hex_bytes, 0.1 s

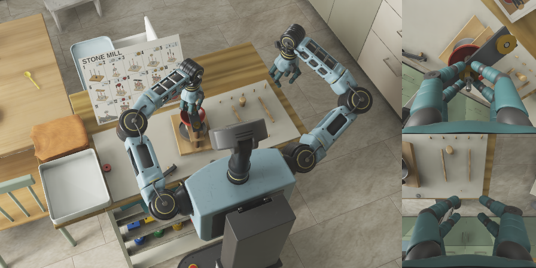R 317 1352 1141, 0 100 0, 92 0 38, 34, tips 18 -25 131, 19 25 131, -19 24 131, -19 -25 131. L -27 1460 1086, 0 100 0, 52 0 85, 8, tips 19 11 131, 19 -13 130, -19 -13 130, -19 14 131. Base. Camera 1649, 0 83 55, 100 -1 0

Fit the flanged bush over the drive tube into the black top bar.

800800800800800800B2C800800800800800800800800800800800800800800800800800800E907FF8228078007D88078007D680780082A806800800800
